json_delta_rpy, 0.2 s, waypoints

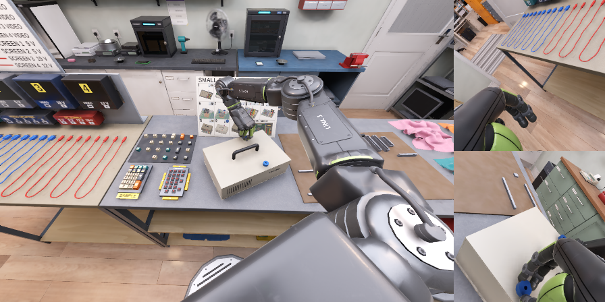R 500 -344 113, 0 0 -100, -96 -29 0, 9, tips 9 32 123, 25 57 125, 5 55 124, -10 41 57, -21 41 52. L 346 469 219, 0 0 -100, -82 -57 0, 39, tips 15 -20 124, 23 -74 126, 6 -74 125, -10 -40 66, -21 -39 60. Base. Head -28 48. Camera 92 -36 572, 59 -31 -74, -47 -88 0

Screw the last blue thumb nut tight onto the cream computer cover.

{"right": {"position": {"x": 0.4, "y": -0.4, "z": 0.4}, "rotation": {"roll": 0.0, "pitch": -0.1, "yaw": 0.0}, "grip": 0.00, "thumb": {"thumb_x": 12.4, "thumb_y": 26.7, "thumb_z": -11.1}, "index": {"index_x": -4.0, "index_y": -16.0, "index_z": -7.0}, "middle": {"middle_x": -0.2, "middle_y": -13.8, "middle_z": -7.1}, "ring": {"ring_x": -1.0, "ring_y": 0.7, "ring_z": -0.5}, "little": {"little_x": 0.4, "little_y": -0.1, "little_z": 0.0}}, "left": {"position": {"x": 0.1, "y": 0.4, "z": -0.2}, "thumb": {"thumb_x": 0.1, "thumb_y": 0.2, "thumb_z": 0.0}, "middle": {"middle_x": 0.0, "middle_y": 0.1, "middle_z": 0.0}, "ring": {"ring_x": -0.1, "ring_y": -0.8, "ring_z": -0.6}, "little": {"little_x": 0.4, "little_y": -0.1, "little_z": -0.5}}, "base": {"forward": 0.0, "left": -0.1, "turn_left": 0.0}}
